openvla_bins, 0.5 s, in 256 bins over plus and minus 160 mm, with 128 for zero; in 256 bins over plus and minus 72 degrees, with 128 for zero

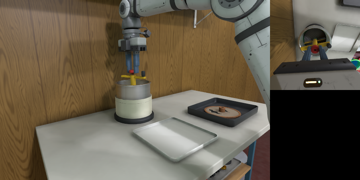R -9 -80 656, 3 98 21, 73 12 -68, 27. Camera 262, -3 -97 -22

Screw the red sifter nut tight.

128 129 128 132 231 151 49
